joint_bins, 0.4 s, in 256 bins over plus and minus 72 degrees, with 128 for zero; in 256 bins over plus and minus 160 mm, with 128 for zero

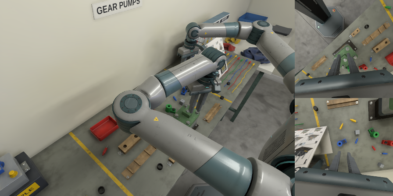R joints 103 46 -103 89 -81 87 59, 663 -323 171, 0 0 -100, 29 96 0, 27. L joints 95 13 -77 120 100 -99 -106, 429 -21 223, 1 -1 -100, 55 84 0, 27. Torso joints 714. Base. Camera 271 525 777, 45 -57 -69, -76 -65 4

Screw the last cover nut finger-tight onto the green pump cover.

128 128 128 128 128 128 128 53 136 151 126 140 138 131 128 53 125 128 128 128
